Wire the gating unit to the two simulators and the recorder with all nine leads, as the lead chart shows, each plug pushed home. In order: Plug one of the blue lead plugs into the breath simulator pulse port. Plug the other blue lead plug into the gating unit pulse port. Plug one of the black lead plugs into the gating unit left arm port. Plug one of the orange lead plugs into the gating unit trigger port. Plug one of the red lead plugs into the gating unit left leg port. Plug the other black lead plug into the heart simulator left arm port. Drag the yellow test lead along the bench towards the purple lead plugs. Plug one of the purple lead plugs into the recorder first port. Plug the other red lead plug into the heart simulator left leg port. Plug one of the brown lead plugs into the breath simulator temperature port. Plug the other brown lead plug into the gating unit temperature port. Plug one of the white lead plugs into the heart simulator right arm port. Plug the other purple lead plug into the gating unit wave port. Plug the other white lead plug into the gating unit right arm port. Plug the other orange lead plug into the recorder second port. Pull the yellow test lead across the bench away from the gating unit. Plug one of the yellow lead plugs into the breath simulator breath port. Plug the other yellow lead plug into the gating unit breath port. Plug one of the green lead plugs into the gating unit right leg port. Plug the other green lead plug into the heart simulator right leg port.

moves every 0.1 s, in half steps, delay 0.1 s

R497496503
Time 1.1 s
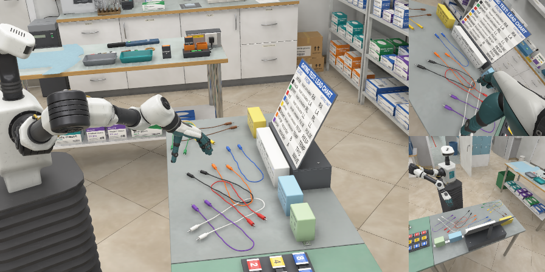C526 R478686595500600500587500549096t515488623i521606624m504606625r487607622l472604602e410611521

hold
Ri501500500r500489501l500498501
R498498501i502500500m501500500r500458494l502476507
Rm502500500r502437467l506446496
Rm502500500r503452448l507440467
Ri501500500l504464455
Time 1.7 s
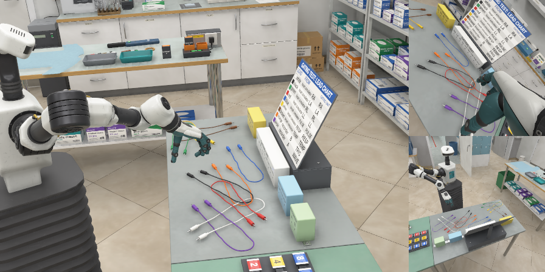C526 R478686595500600500587500549096t515488623i523606624m506606625r489542588l478547595e410611521

Rl501491467
Rl500501488
Rr500501495l501501495
R497492503l501501497
R497480503r500500498e497490497
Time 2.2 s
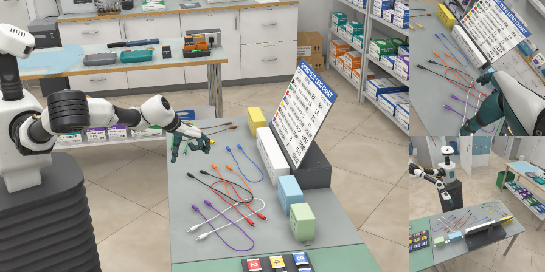C526 R478686595500600500587500549096t515488623i524605624m506606625r490540567l479539561e410611521

R496464501r500500499l500500499e496472498
R497450500e494454500
R497442500e493444504
R497448503e495448504
R498456504e498456501
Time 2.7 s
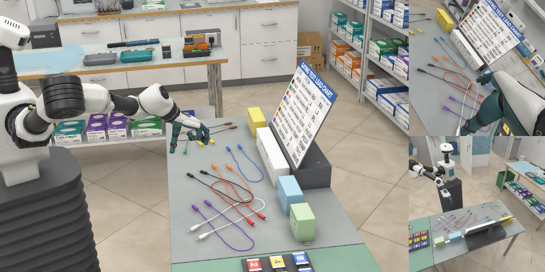C526 R478675594500600500587500549096t515488623i524605624m506606625r490540566l479539560e408599523

R500462503e502462499
R500460500e502460499
R498456501e502456499
R497450503e500452500
R498452504e500454500
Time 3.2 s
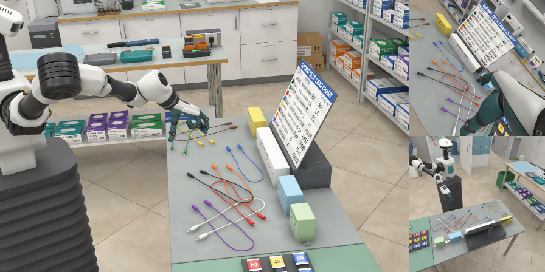C526 R478665594500600500587500549096t515488623i524605624m506606625r490540566l479539560e408586524

R498456504e502458499
R500456503e502460499
R498458501e502460496
R498458501e503460497
R497462503e506464495
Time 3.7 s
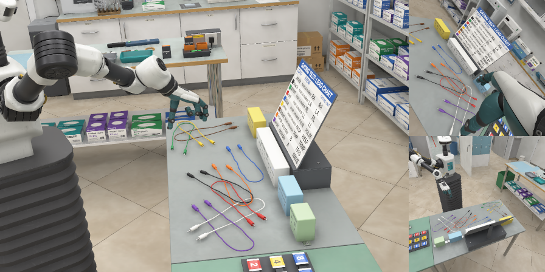C526 R478654595500600500587500549096t515488623i524605624m506606625r490540566l479539560e408574525

R500470503e506474495
hold
hold
hold
hold
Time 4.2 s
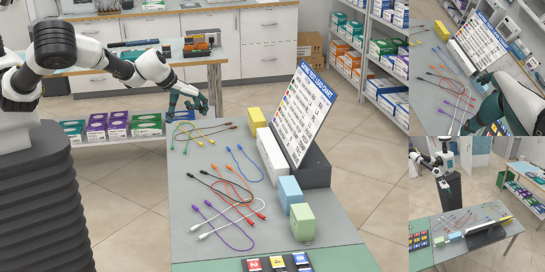C526 R478651595500600500587500549096t515488623i524605624m506606625r490540566l479539560e409570525

R497494503
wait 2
R498494501
R501494502502500499500
R504492499503500497500
R506490498505502496500
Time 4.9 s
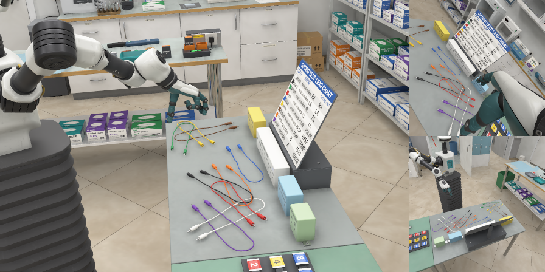C526 R479651595500600501587500549096t515488623i524605624m506606625r490540566l479539560e408571524

R506488495507502496500
R509488495509502495500
R510488494510502494500
R513486491510502494500
R513486491512502492500
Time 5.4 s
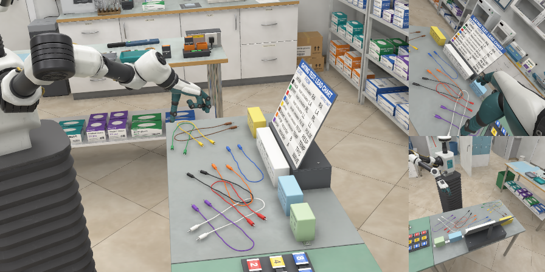C526 R481648593504600508588492548096t515488623i524605624m506606625r490540566l479539560e408579517

R516486491513504494500
R516488491515504493500
R519486491516504491500
R519488491518504490500
R521488490518506490500
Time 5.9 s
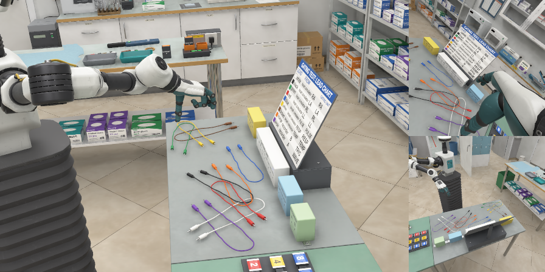C526 R486646590511597520588481543096t515488623i524605624m506606625r490540566l479539560e407595508

R519490491518506490500
R520492496518506490500
R520494499519506491500
R521496500521508490500
R521496503522508492500
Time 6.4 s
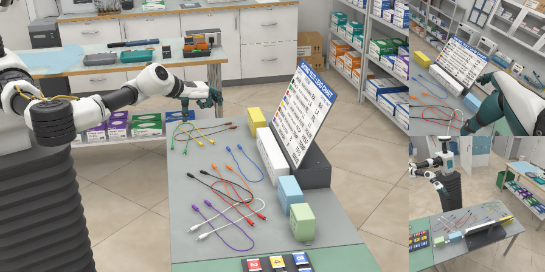C526 R492644589520592535588467534096t515488623i524605624m506606625r490540566l479539560e406618503

R521498506522508492500e502606514
R519500510520508493500
R517502517520508493500
R518504521522508494500
R518504527522508494500
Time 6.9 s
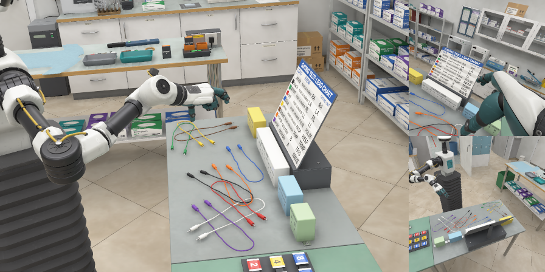C526 R497644591529582549588457521096t515488623i524605624m506606625r490540566l479539560e407645510

R516502531522508494500
R512502535520506496500
R512502538519506497500
R510500542520506499500
R505498546518506500500
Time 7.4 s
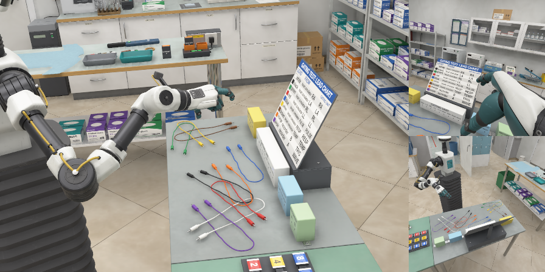C526 R501645599534571561587451508096t515488623i524605624m506606625r490540566l479539560e409667527

R504498547517504498500
R502496551516504500500
R501494552516502500500
R500506545511504504500
R504580510485510516500
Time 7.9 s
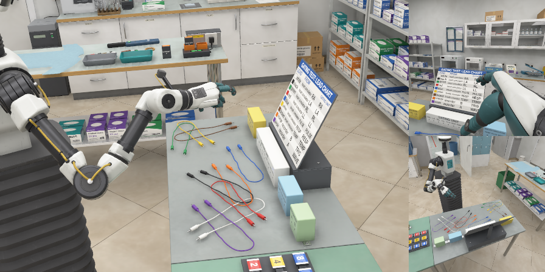C526 R503645611536562570587451498096t515488623i524605624m506606625r490540566l479539560e409679547

R501656467460516530500
R488694441445518537500
R472684431445514537500
R462660435451510535500
R456636440457508532500
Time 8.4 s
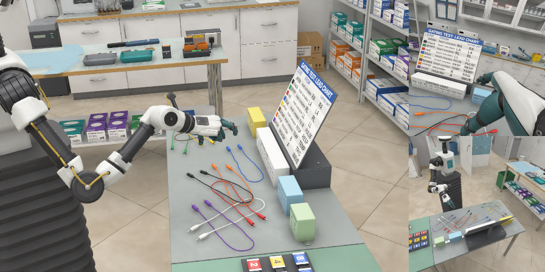C526 R500684600523589539597475500096t515488623i524605624m506606625r490540566l479539560e399686550

R455610449461506529500
R456590456467504526500
R463568463475502520500
R469548471482502516500
R479528482488502511500
